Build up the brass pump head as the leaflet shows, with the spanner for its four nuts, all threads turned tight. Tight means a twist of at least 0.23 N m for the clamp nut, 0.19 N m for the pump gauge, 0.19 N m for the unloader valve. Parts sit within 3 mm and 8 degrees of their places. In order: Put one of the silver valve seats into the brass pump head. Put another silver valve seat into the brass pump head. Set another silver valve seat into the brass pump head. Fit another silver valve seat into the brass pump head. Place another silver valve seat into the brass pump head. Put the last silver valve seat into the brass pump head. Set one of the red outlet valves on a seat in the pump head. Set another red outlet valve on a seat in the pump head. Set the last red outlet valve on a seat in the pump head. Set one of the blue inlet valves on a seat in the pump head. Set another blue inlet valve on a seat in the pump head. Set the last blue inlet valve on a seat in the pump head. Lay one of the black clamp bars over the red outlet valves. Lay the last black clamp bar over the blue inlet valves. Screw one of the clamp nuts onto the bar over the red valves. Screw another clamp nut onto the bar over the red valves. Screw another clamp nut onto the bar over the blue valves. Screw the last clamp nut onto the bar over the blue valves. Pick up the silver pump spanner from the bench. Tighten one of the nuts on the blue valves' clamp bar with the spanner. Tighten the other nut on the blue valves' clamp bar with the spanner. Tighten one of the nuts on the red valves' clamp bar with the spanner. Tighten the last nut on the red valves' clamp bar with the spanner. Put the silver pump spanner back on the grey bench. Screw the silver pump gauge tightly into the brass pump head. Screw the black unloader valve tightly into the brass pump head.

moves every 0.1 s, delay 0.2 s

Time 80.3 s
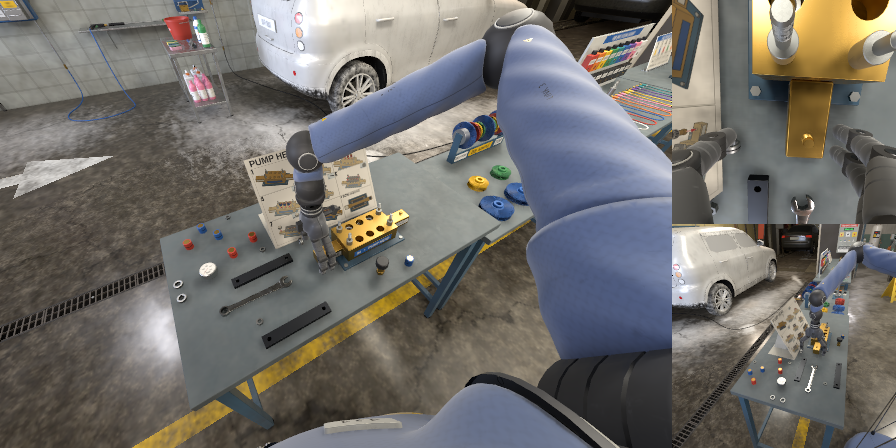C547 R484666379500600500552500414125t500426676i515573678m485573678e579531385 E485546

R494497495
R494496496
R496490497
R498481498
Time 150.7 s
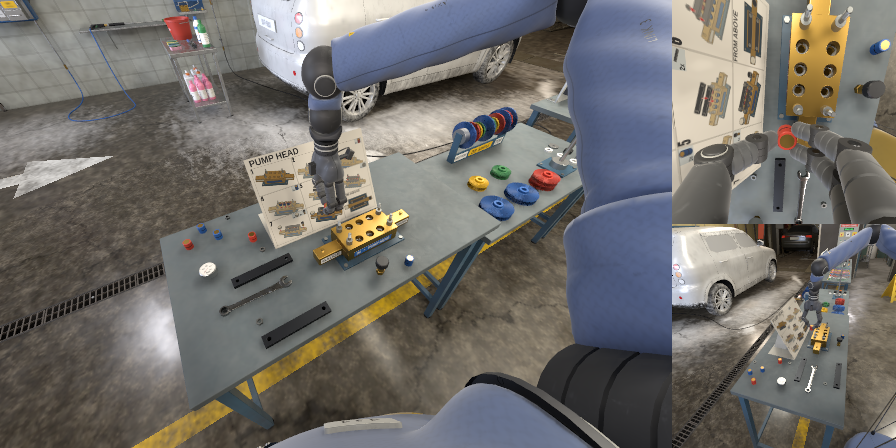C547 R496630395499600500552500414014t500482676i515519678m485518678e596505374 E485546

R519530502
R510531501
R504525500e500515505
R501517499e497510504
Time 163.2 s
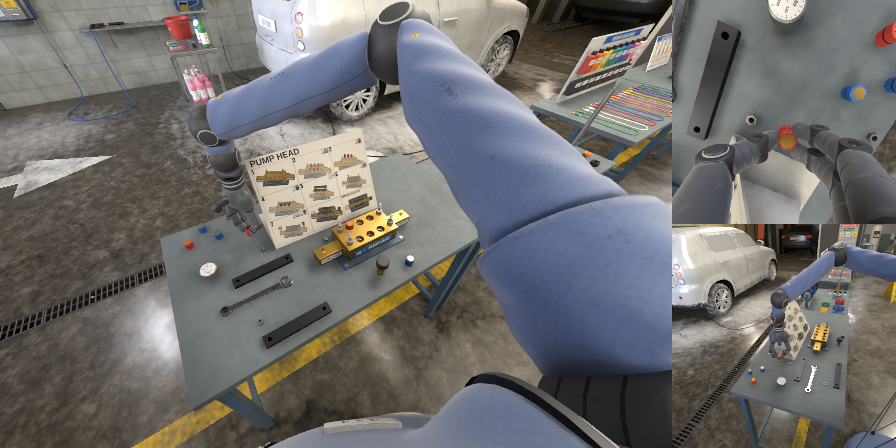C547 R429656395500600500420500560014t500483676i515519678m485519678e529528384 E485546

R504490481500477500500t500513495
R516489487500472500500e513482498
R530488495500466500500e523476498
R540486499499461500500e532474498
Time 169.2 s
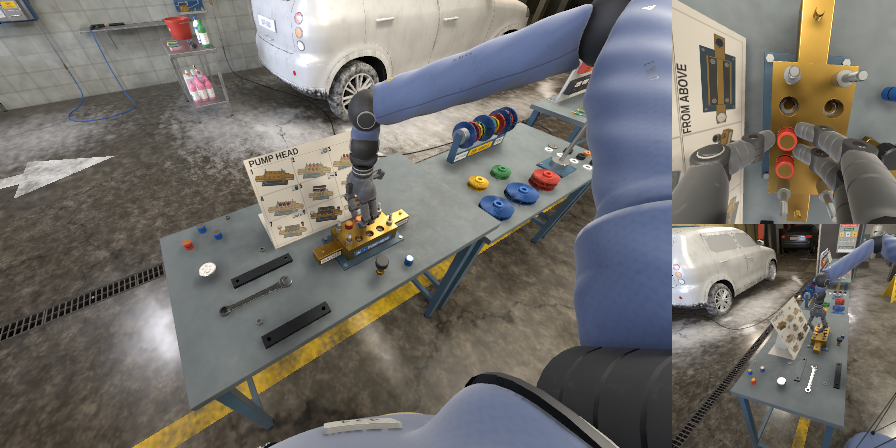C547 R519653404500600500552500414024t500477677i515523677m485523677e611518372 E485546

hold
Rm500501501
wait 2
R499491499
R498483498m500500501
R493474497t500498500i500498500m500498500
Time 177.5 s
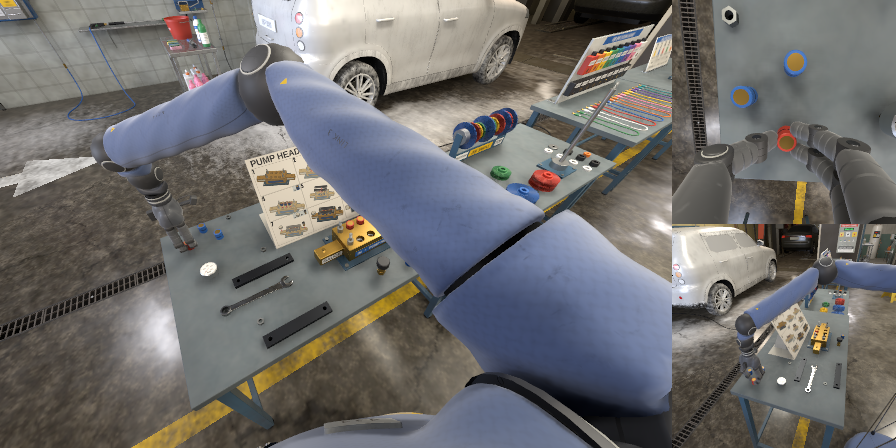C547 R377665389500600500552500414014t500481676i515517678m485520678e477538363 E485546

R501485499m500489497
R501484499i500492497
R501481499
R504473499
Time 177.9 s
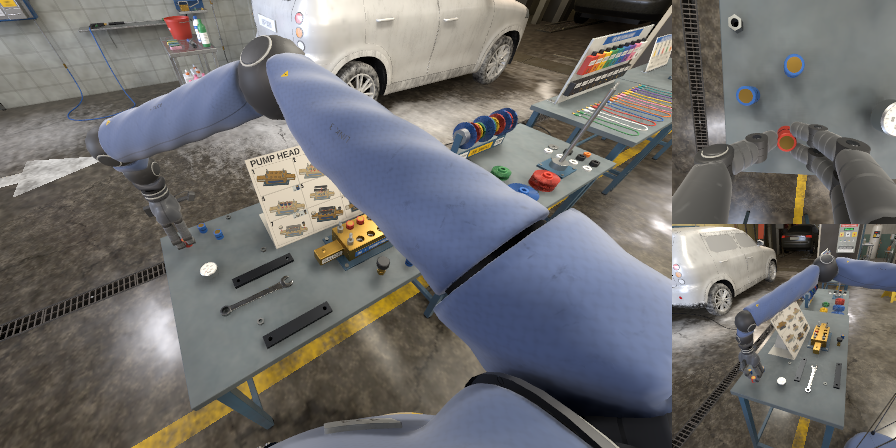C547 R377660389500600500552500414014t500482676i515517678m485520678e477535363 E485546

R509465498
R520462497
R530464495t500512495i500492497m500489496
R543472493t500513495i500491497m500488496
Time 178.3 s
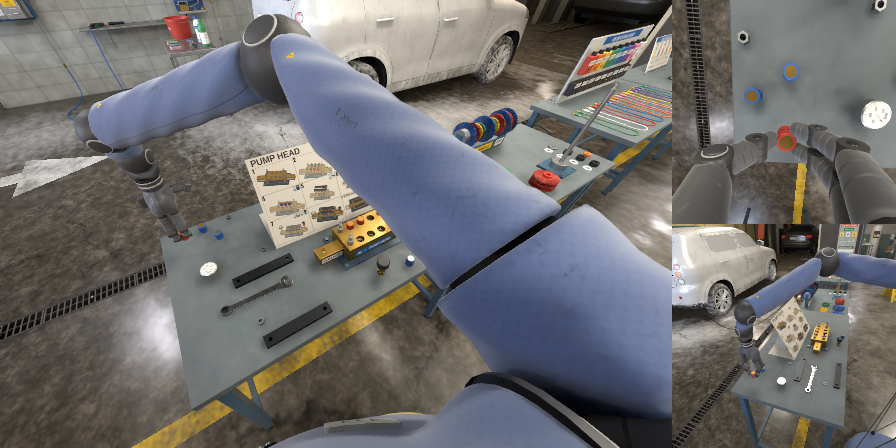C547 R379650388500600500552500414014t500481676i515517678m485520679e481528364 E485546

R552481492t500514495e550480520
R557489492e553484520
R559494493m500487495e553490519
R559497495i500490496e554493517
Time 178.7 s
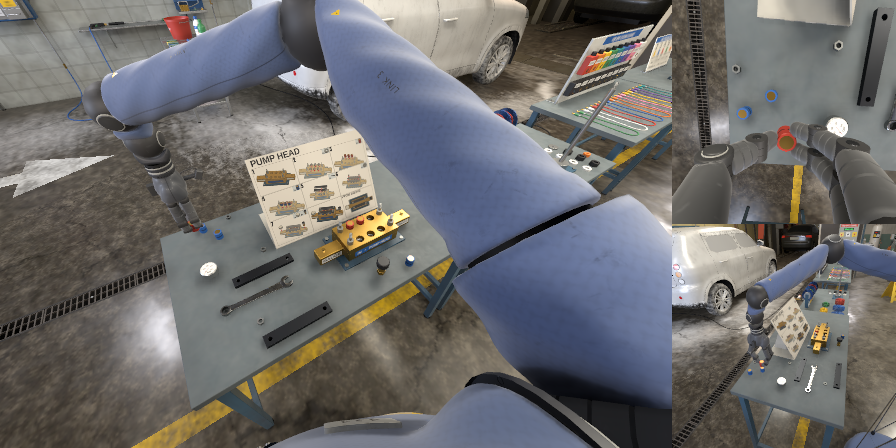C547 R395639386500600501552501414014t500482676i515517678m485519679e498517371 E485546

R559497499e554495515
R559497502e553495512
R559498504e553495510
R558498506e554497508
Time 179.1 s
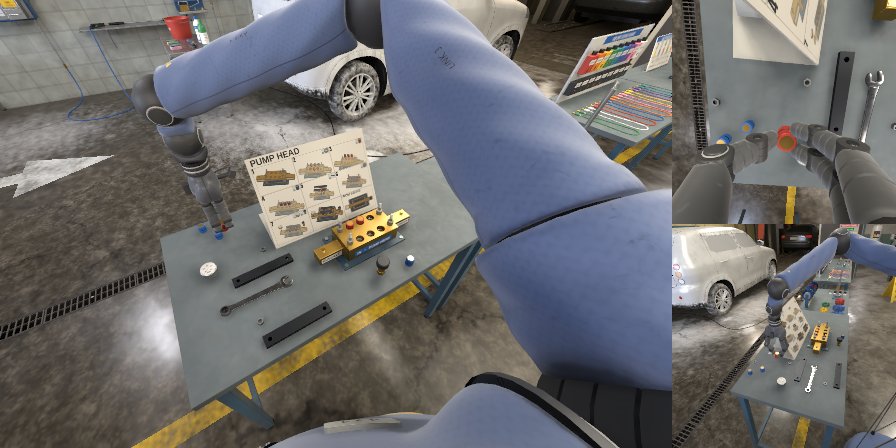C547 R419637385499600501552501414014t500482677i515517678m485519678e521512378 E485546

R557497508e552496505
R557497510
R557497510
R556497512
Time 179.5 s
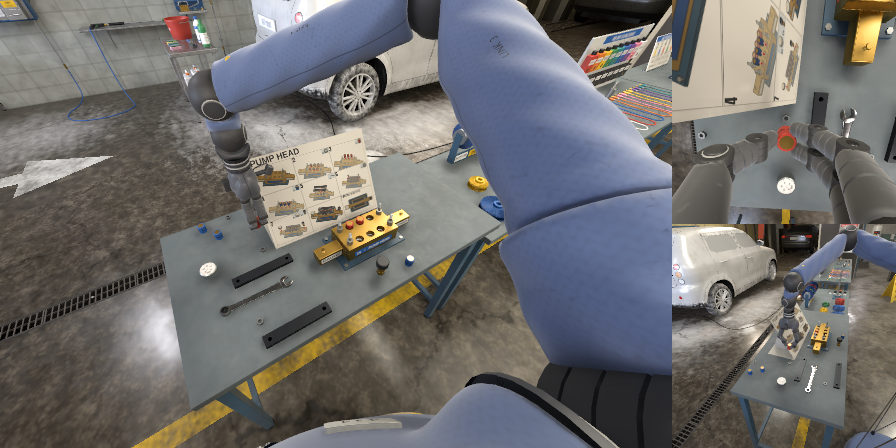C547 R443636388499600500552501414014t500482677i515516678m485519678e544510381 E485546

R556497513e551498497
R556497513e550497494
R556498513e551499493
R556499513e550502492
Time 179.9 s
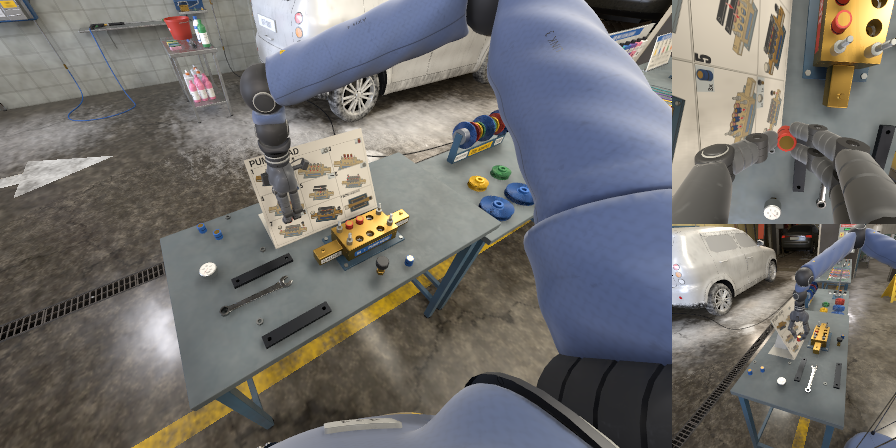C547 R467636393499600500552500414014t500482677i515516678m485519678e567508381 E485546

R555499514e549502490
R556500513e548503488
R555501513e547505487
R553503513e544506487
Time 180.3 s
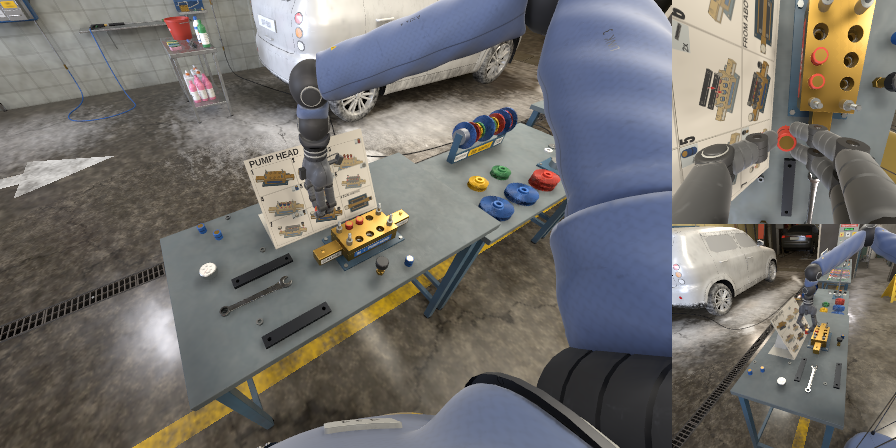C547 R490636399499600500552500414014t500482677i515516678m485519678e588508377 E485546

R551505512e540508487
R548507511e537509487
R544510510e534511488
R535515508e525512492
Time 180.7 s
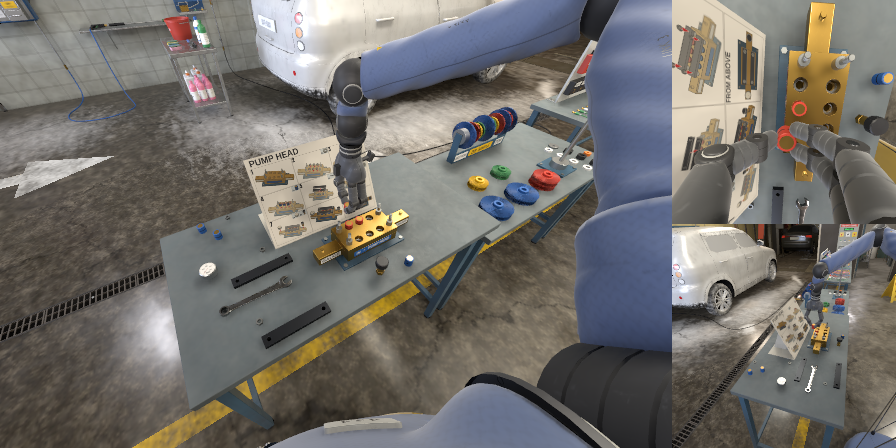C547 R512637405499600500552500414014t500482677i515516678m485519678e607510371 E485546

R525518505
R513518502
R505514501
R500507500
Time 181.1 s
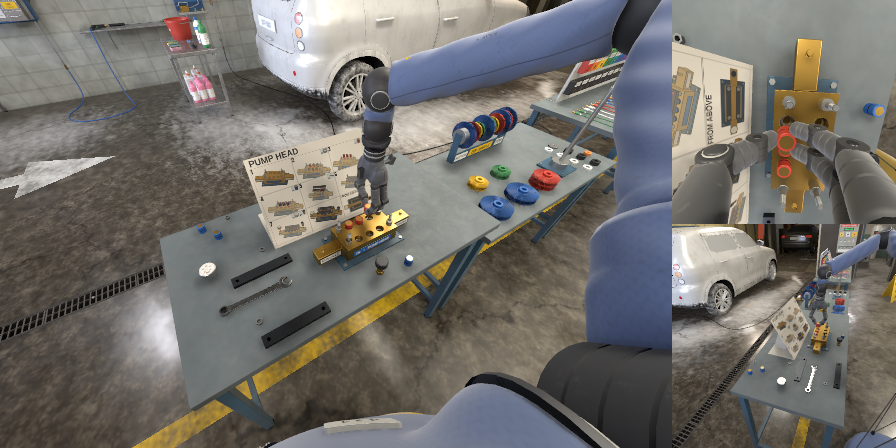C547 R528644409500600500552500414014t500482677i515516678m485519678e618514367 E485546

hold
hold
hold
hold
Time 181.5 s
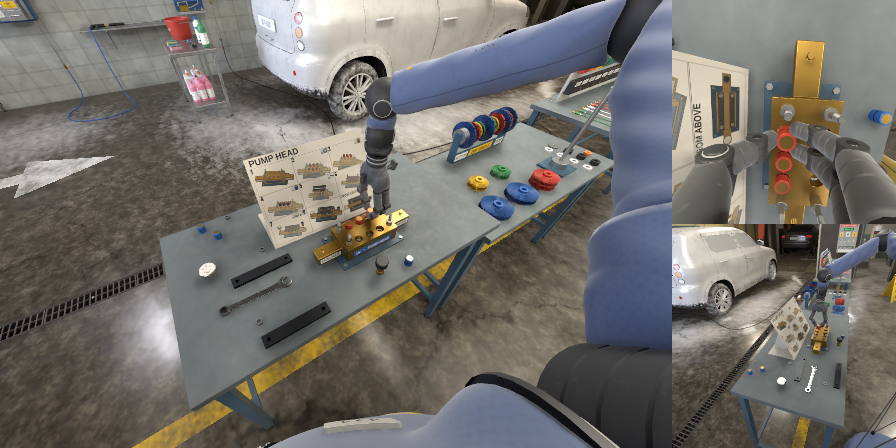C547 R529648409500600500552500414014t500482677i515516678m485519678e618516368 E485546

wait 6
R498498498
hold
hold
hold
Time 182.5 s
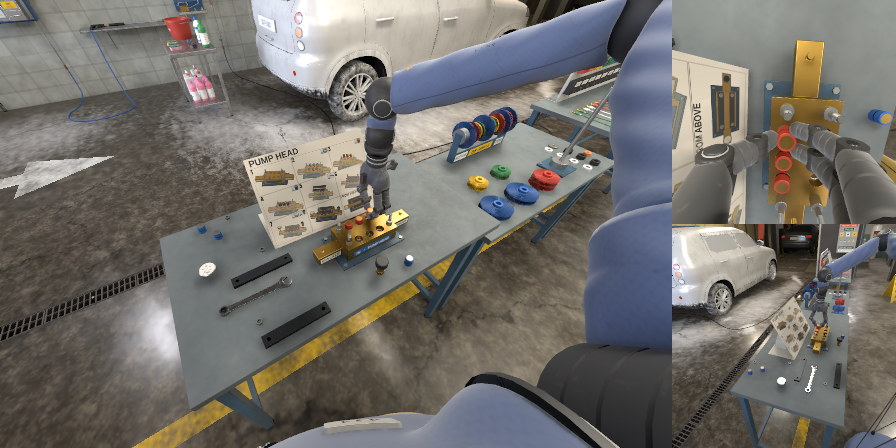C547 R529648409500600500552500414014t500482677i515516678m485519678e618516368 E485546

R498501499
R497502498
R498502498
R499501499
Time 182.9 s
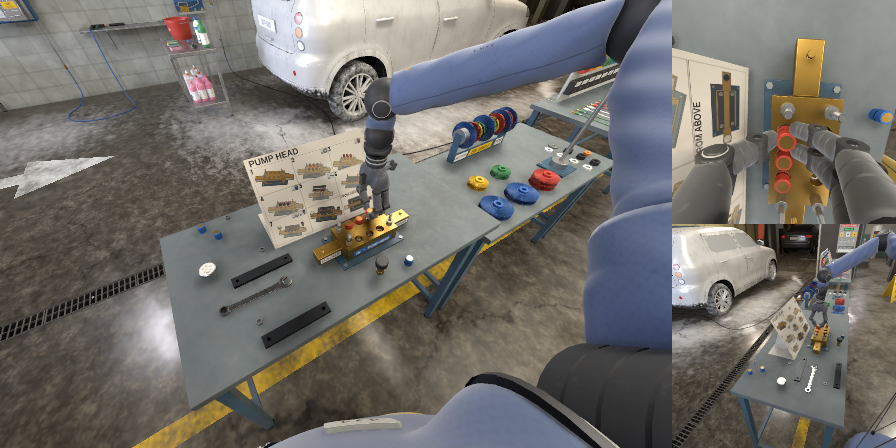C547 R529648409500600500552500414014t500482677i515516678m485519678e618516368 E485546

R499501499
R499501499
hold
hold
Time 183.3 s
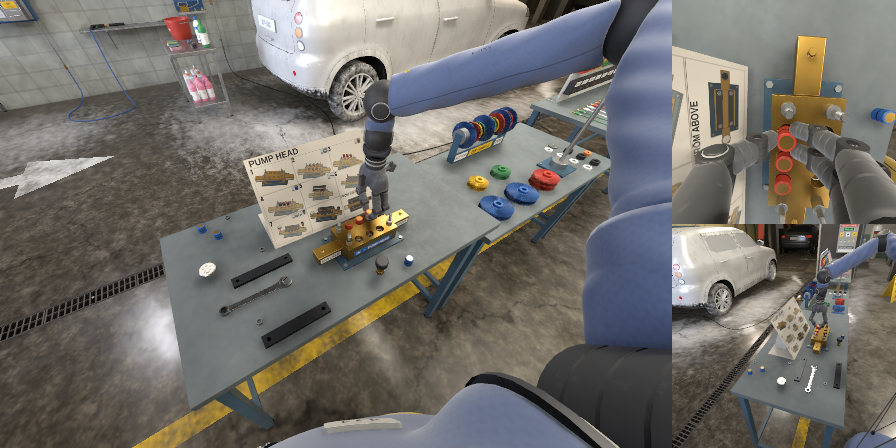C547 R528649409500600500552500414014t500482677i515516678m485519678e618517368 E485546

hold
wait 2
R499498498
R499495498
hold
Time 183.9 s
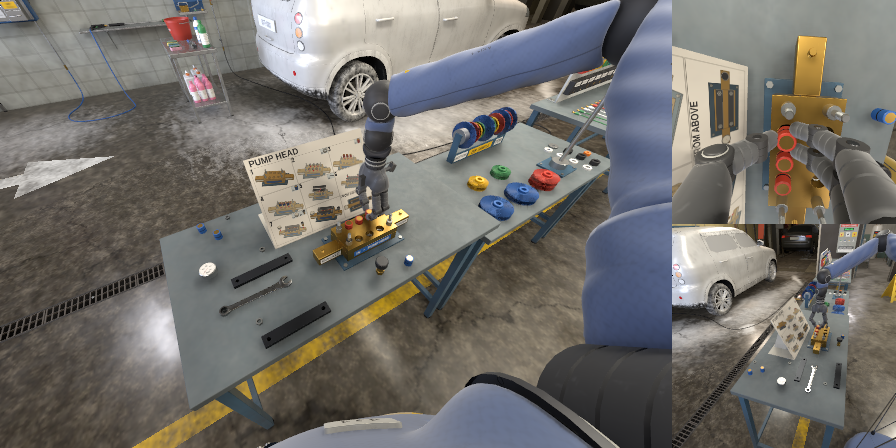C547 R528649409500600500552500414014t500482677i515516678m485519678e618517369 E485546

hold
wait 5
R501499499
hold
R501500500
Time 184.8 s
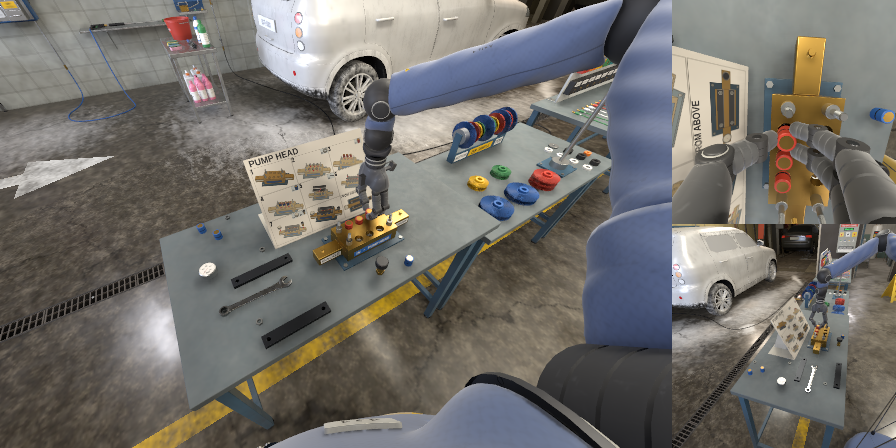C547 R528649409500600500552500414014t500482677i515516678m485519678e618517368 E485546

R500501499
R499501499
R499501499
hold
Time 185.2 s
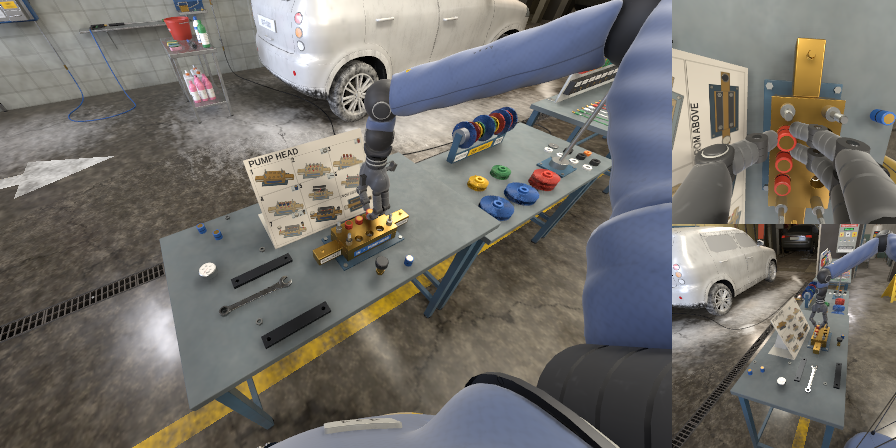C547 R529649409500600500552500414014t500482677i515516678m485519678e618517368 E485546

hold
hold
hold
hold
R499501499
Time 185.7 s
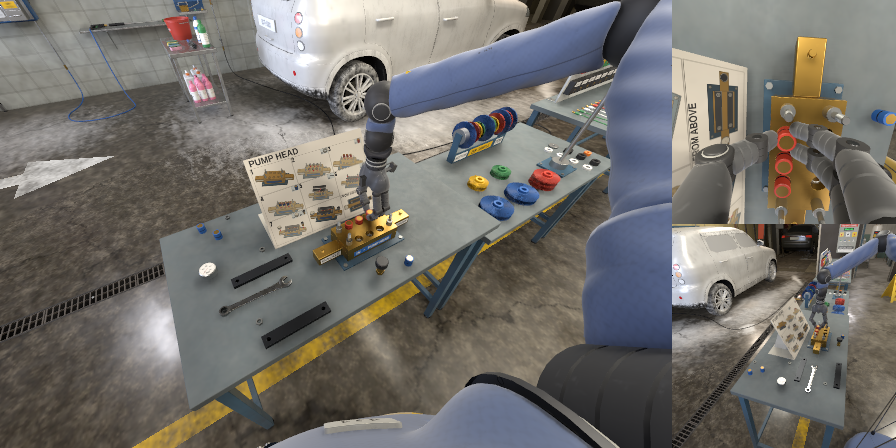C547 R529650409500600500552500414014t500482677i515516678m485519678e618518368 E485546

R499503499
R499504498
R499504498
hold
R499500499t500510496i500493498m500491497
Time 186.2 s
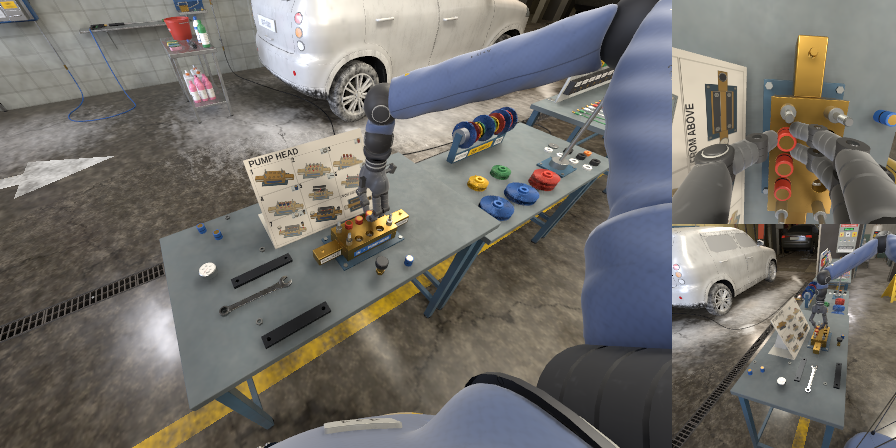C547 R529651409500600500552500414014t500482677i515516678m485519678e618518369 E485546

Rt500503499i500498499m500497499
Rt500499500i500501500m500501500
Rt500498500i500502500m500502500
Rt500497500i500503500m500503500
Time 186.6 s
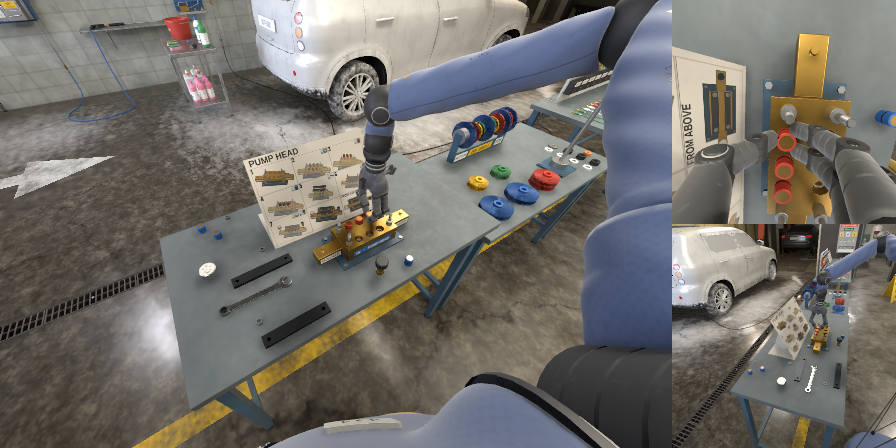C547 R529652409500600500552500414015t500481677i515517678m485520678e618519369 E485546

Rt500496500i500504500m500504500
Rt500495500i500506500m500505500
Ri500504500m500505500
hold
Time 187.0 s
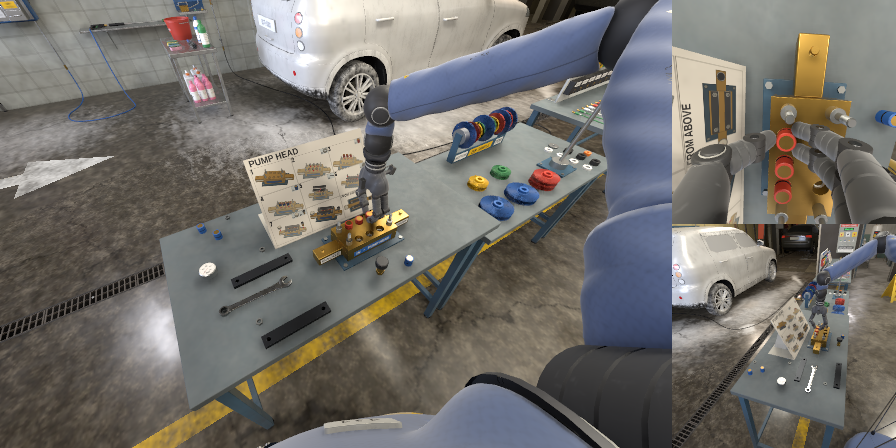C547 R529652409500600500552500414021t500478677i515520678m485522678e618519369 E485546

hold
Rm500501500
Rm500499500
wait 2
R499491499e499495499
R500483498
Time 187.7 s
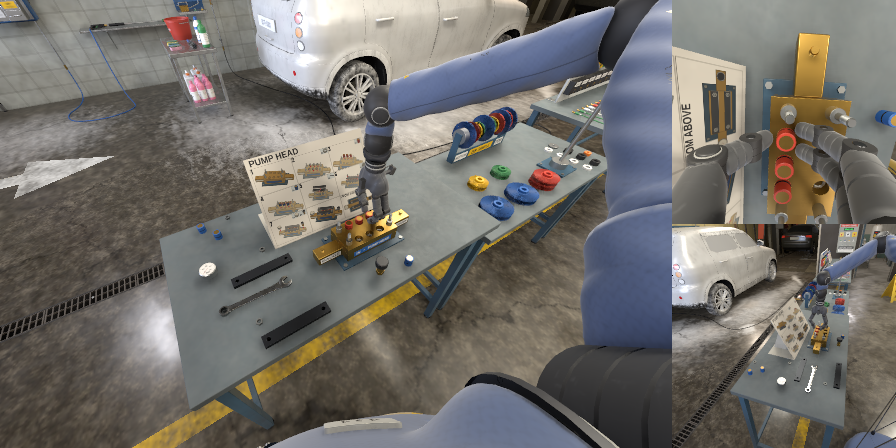C547 R529652409500600500552500414028t500474677i515523678m485526678e618519369 E485546

R501472496m500498500
R503467493t500496500i500505500m500503500
R507469488t500495500i500506500m500504500
R511477481
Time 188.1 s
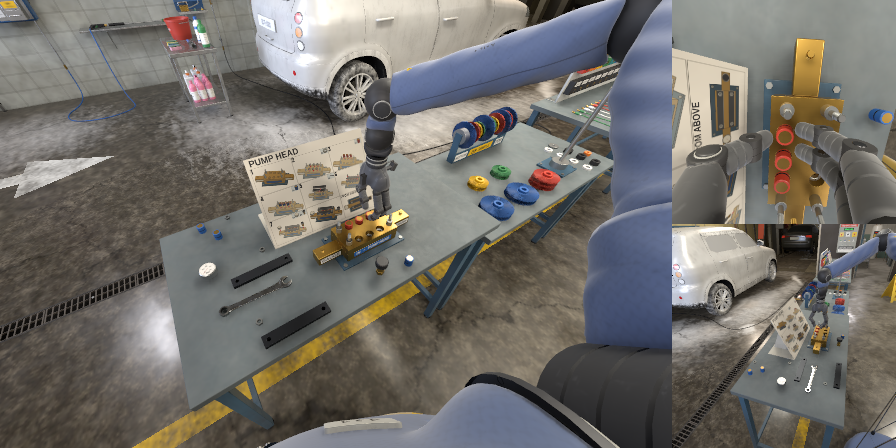C547 R529647409500600500552500414028t500474677i515523678m485525678e619515367 E485546

R517489472e523496485
R521500465e528502483
R525511459e532509482
R527518456
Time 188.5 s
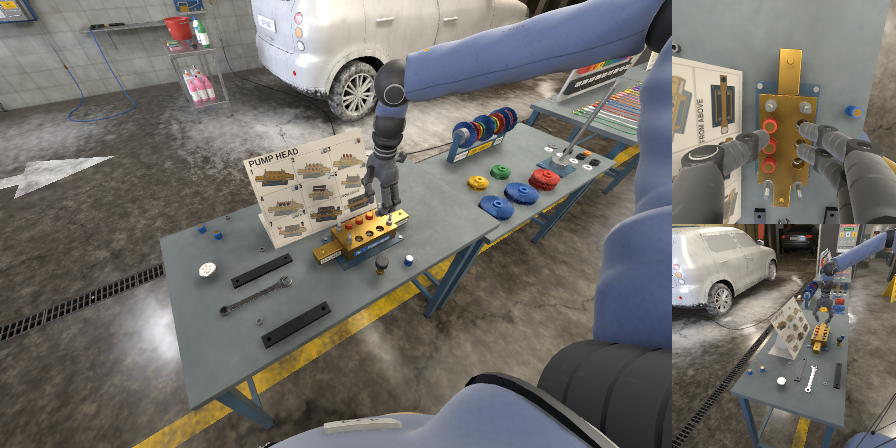C547 R534637402500600500552501414037t500469677i515529678m485529678e626511362 E485546

R527521456
R526522458
R522519463e527518483
R518515469e526520484
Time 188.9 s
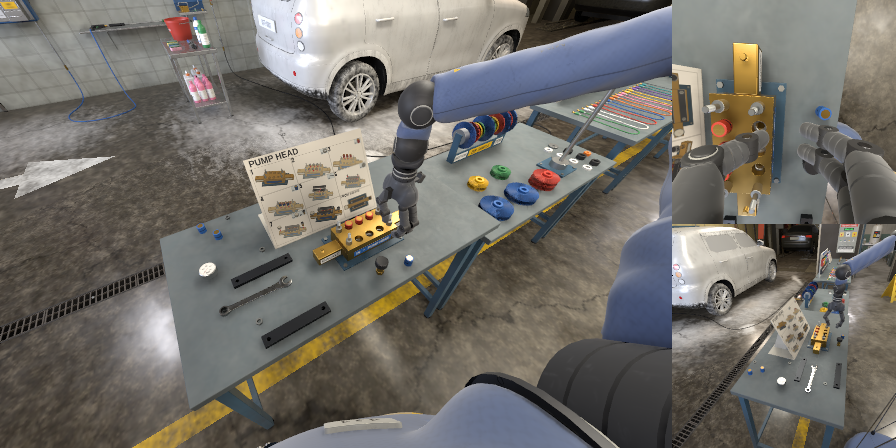C547 R545644385500600501552501414038t500469677i515529678m485529678e639517354 E485546

R513511477e520522488
R508507485e517520491
R503503493
R501500497
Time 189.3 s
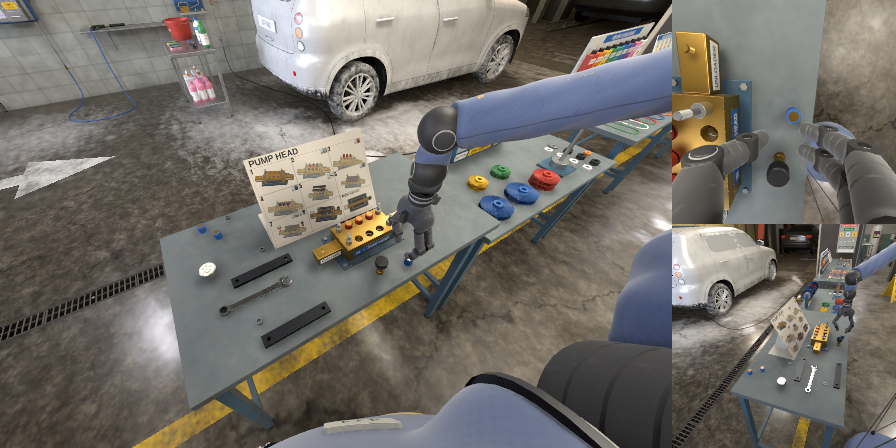C547 R553651372500600500552500414038t500469677i515529678m485529678e649525348 E485546

hold
hold
hold
hold
hold
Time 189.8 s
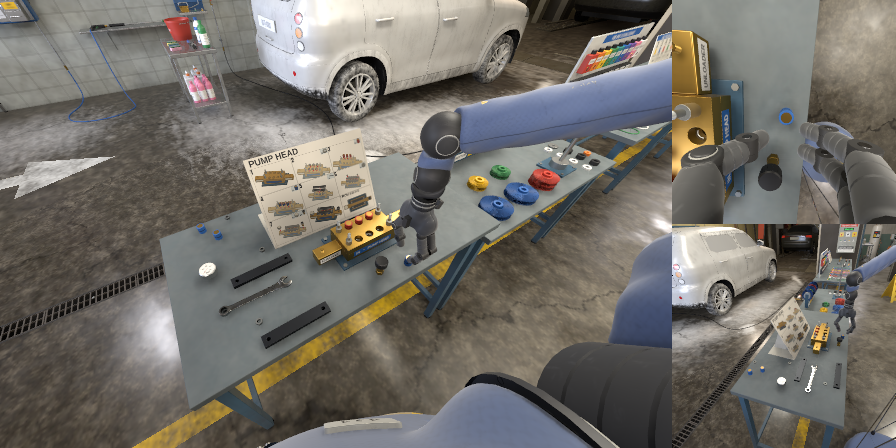C547 R554653371500600500552500414038t500469677i515529678m485529678e651527347 E485546

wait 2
R502503500
R506509502
R509515504
R509518504
R505519502
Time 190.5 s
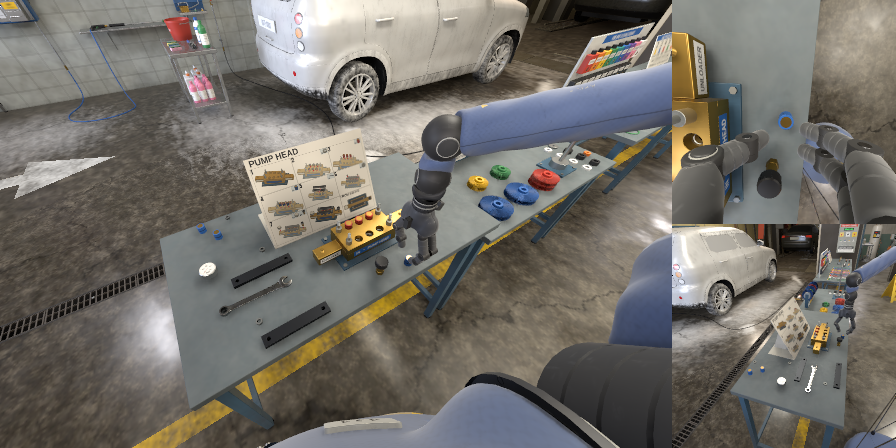C547 R556655372500600500552500414038t500469677i515529678m485529678e652528347 E485546

R501517500e504516500
R499513498e505518499
R500508498e506516497
R500503499
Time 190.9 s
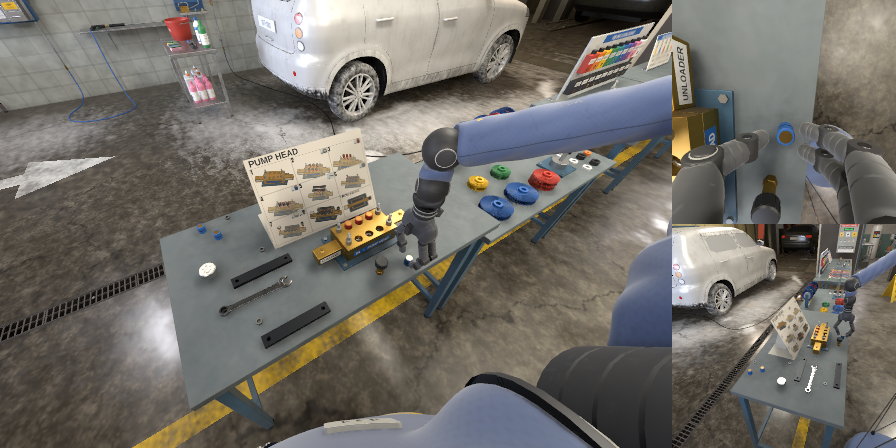C547 R558663373500600500552500414038t500469677i515529678m485529678e652533347 E485546

hold
hold
Rt500505500i500496500m500496500
Rt500506500m500495500
Rt500506500i500496500m500495500
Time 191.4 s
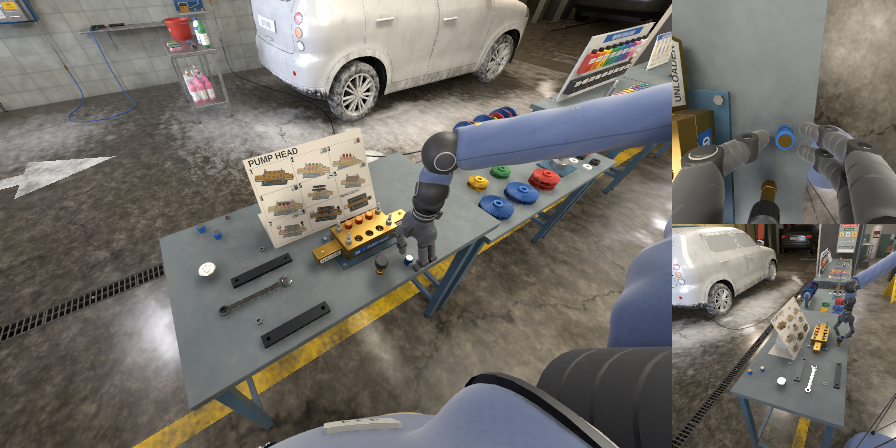C547 R558665373500600500552500414038t500469677i515529678m485529678e653537347 E485546

Rt500506500i500496500m500495500
Rt500506500i500496500m500495500
Rt500506500i500496500m500495500
Rt500506500i500496500m500495500
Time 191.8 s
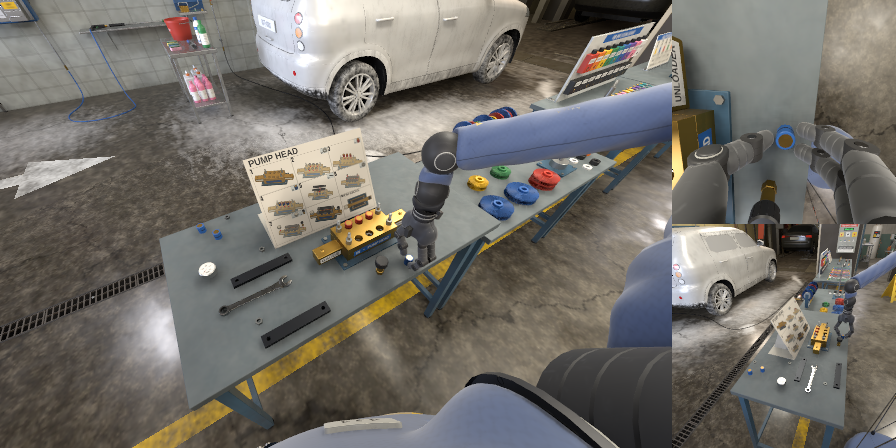C547 R558665373500600500552500414027t500476677i515525678m485524678e653537347 E485546

Rt500506500i500496500m500495500
Rt500501499i500496500m500500499
Rt500503499i500499500m500498499
Rt500508497i500496499m500494498
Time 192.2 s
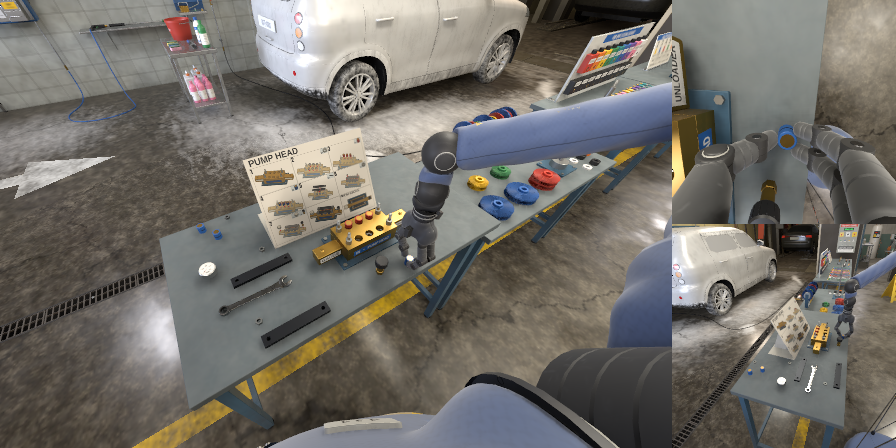C547 R558665373500600500552500414017t500481678i515521678m485520679e653537347 E485546

Rt500513495i500493497m500490497
Rm500491497
Rt500510496m500491497
Rm500490497
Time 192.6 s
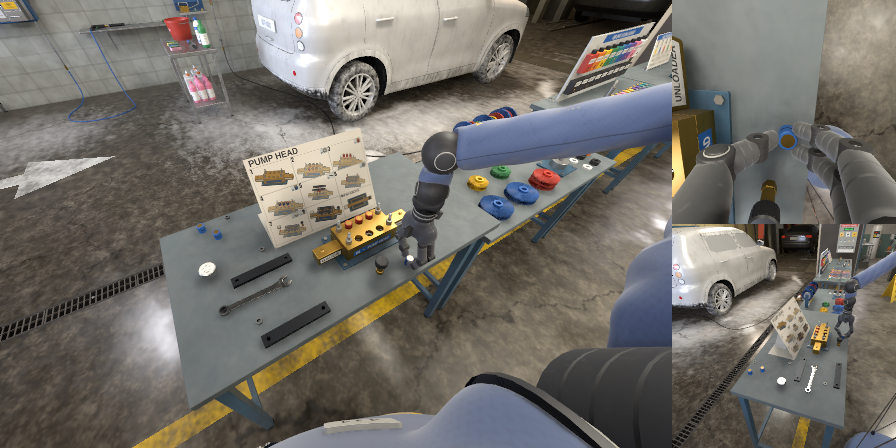C547 R558665373500600500552500414015t500483677i515520678m485520678e653537347 E485546

hold
hold
R499494499
R499488499
R499485498
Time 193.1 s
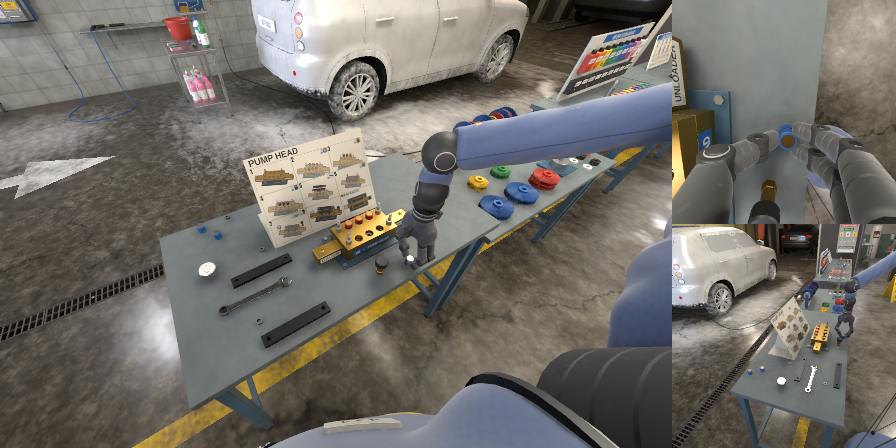C547 R558665373500600500552500414014t500483677i515520678m485520678e653537347 E485546

R499485498
R499484499
R497482500500499500500
R490478502500498500500
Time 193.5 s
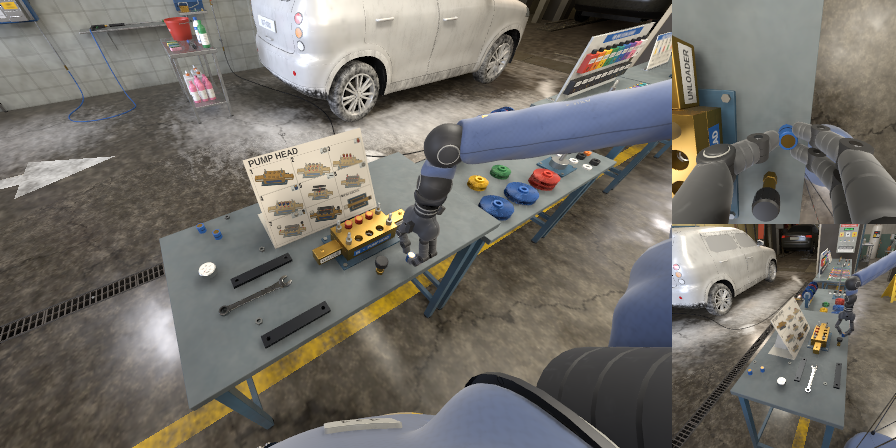C547 R558659373500600500552500414014t500483677i515520678m485520678e654535346 E485546

R480476505500495500500
R466476510500492500500e472482522
R455480513500489499500e461479531
R448483516500487500500e454480533
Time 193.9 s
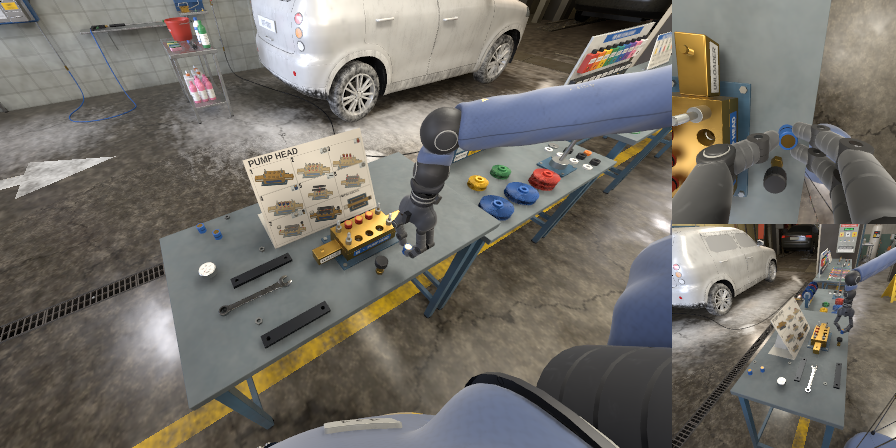C547 R552651374500600500556500417014t500483677i515520678m485520678e652531347 E485546

R446487516500487500500
R449490515500488500500
R454493513500489500500
R464498510500491501500
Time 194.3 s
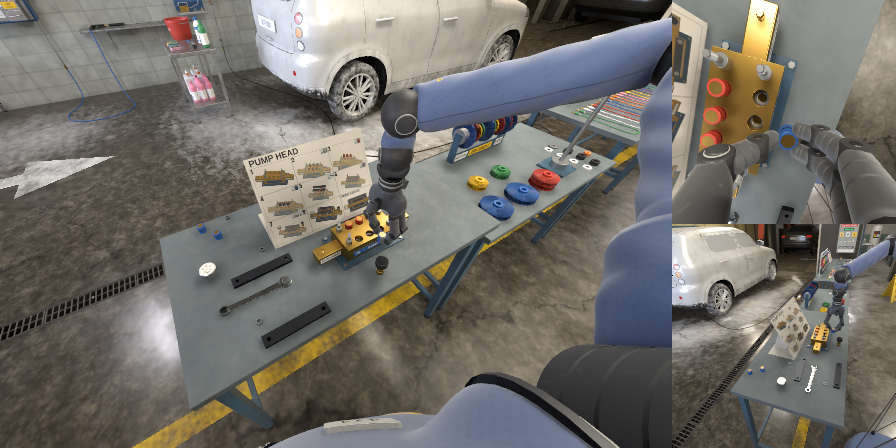C547 R532645381501600500570500428014t500483677i515520678m485520678e633523361 E485546

R475502507501493501500
R487506503t500510496i500493498
R495508500m500491497
R499506499e500504501
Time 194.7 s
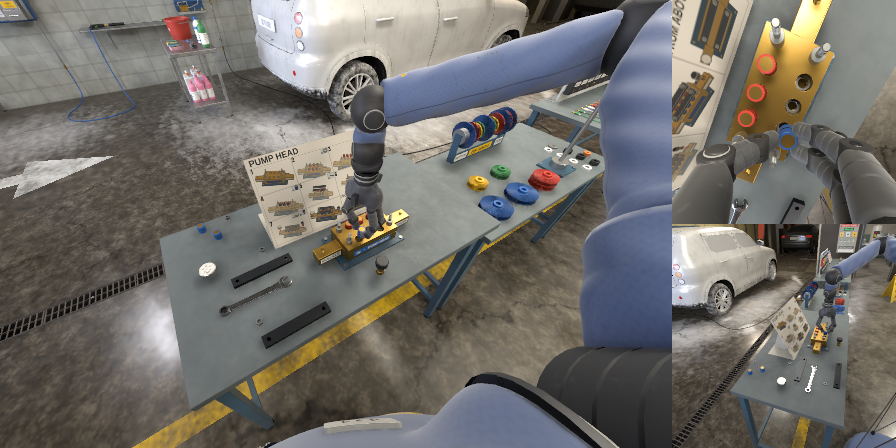C547 R518645385500600500578500437014t500483677i515520678m485520678e618521369 E485546

Rt500509497
hold
hold
hold
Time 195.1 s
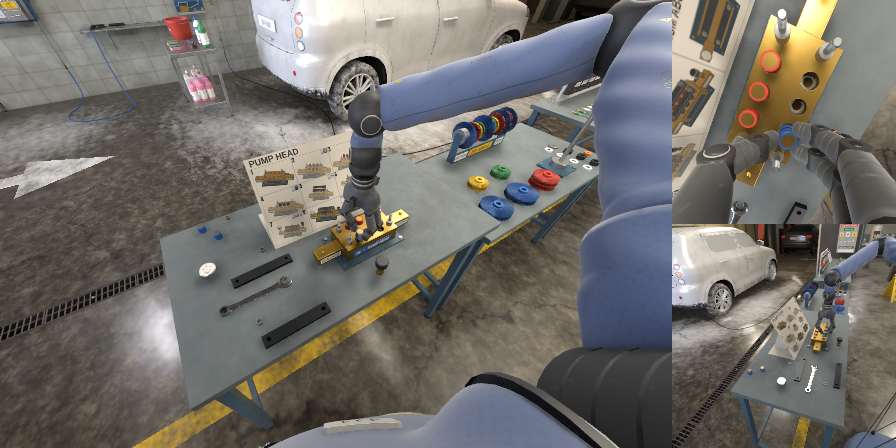C547 R518648386500600500578500437014t500483677i515520678m485520678e616522370 E485546

hold
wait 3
R499501498
R499503498
R499504498
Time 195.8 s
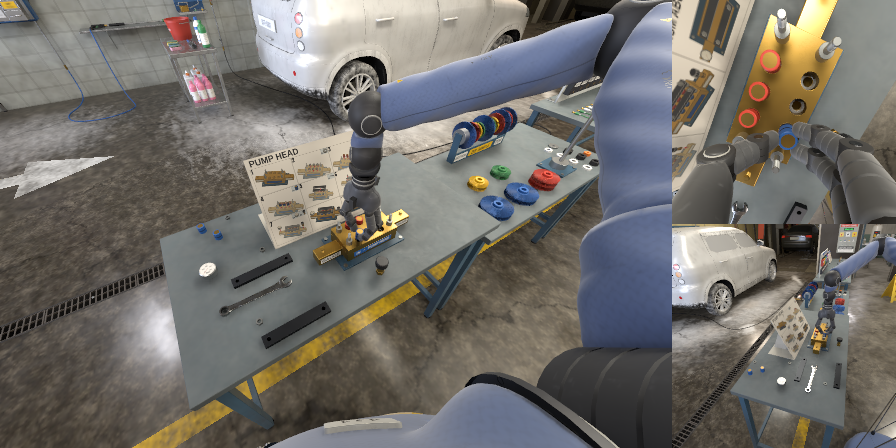C547 R518648386500600500578500437014t500483677i515520678m485520678e617522370 E485546

R500502499
R500501499
R499501499
hold
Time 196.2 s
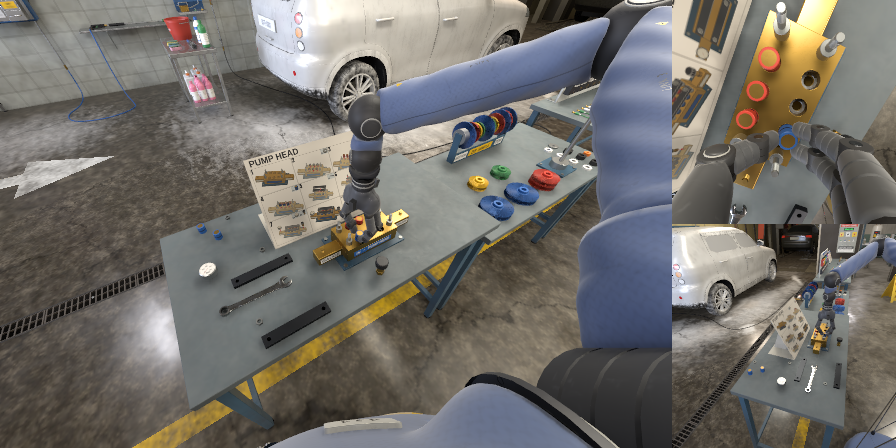C547 R518649385500600500578500437014t500483677i515520678m485520678e617523371 E485546

hold
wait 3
R500501499
R500503499
R499504499
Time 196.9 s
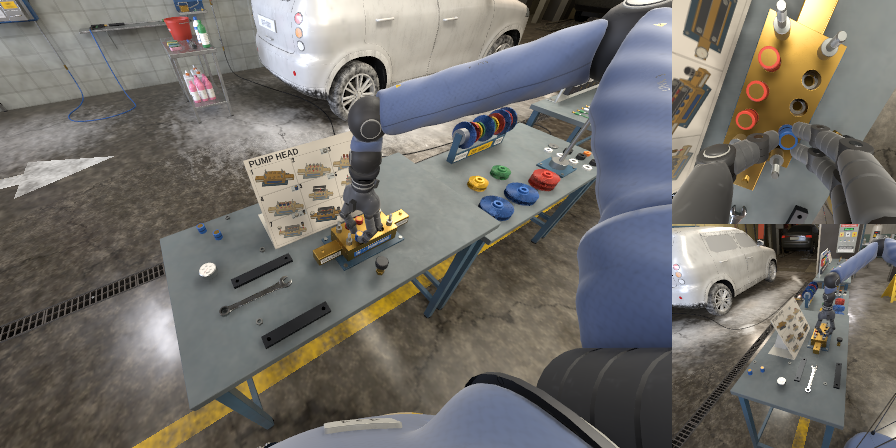C547 R518650385500600500578500437014t500483677i515520678m485520678e616524371 E485546

R499504499
hold
Rt500507497i500495498m500493498
Rt500502499i500498499m500498499
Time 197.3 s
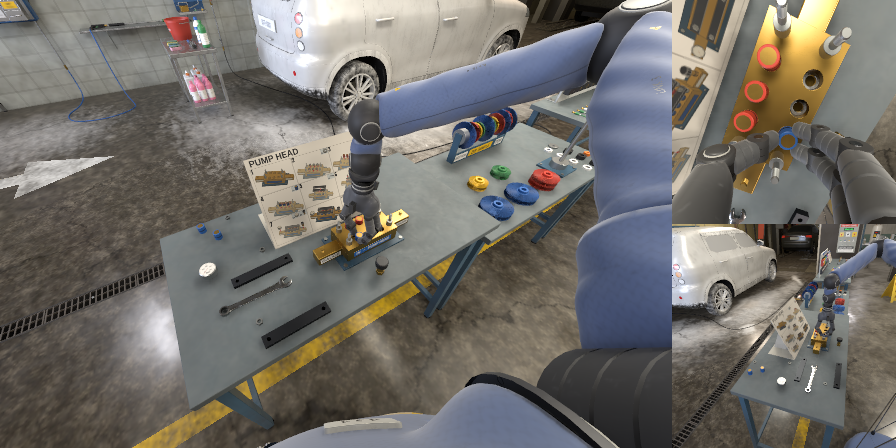C547 R518652386500600500578500437014t500483677i515520678m485520678e616525371 E485546

Rt500499500i500501500m500501500
Rt500498500i500503500m500503500
Rt500497500i500504500m500504500
Rt500496500i500505500m500505500
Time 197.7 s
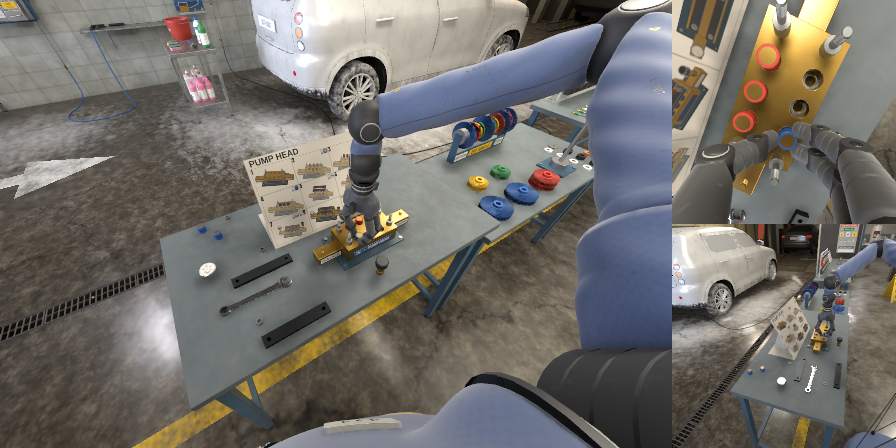C547 R518652386500600500578500437016t500482677i515520677m485520678e616525371 E485546

Rt500494499i500505500m500505500
Ri500502500m500501500
Rt500497500i500499501
R499499499
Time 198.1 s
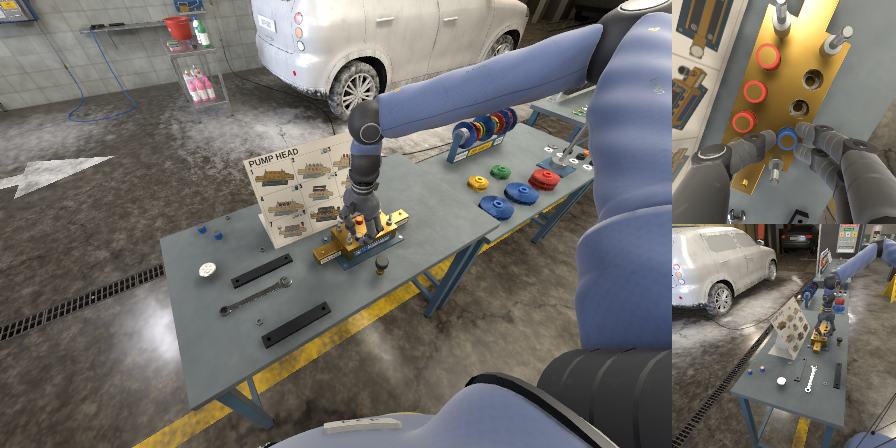C547 R518652385500600500578500437025t500477677i515525677m485525678e616525371 E485546

hold
hold
hold
R499491499
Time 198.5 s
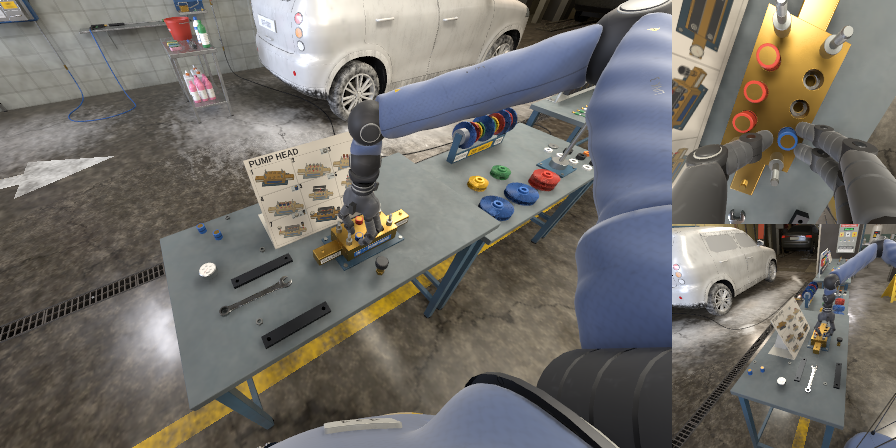C547 R518652386500600500578500437028t500474677i515524678m485524678e616525371 E485546

R499482499
R496471498e502484495
R490465498t500496500i500504500m500504500e497480496
R480464498500501500500t500495500i500506500m500505500e488480500
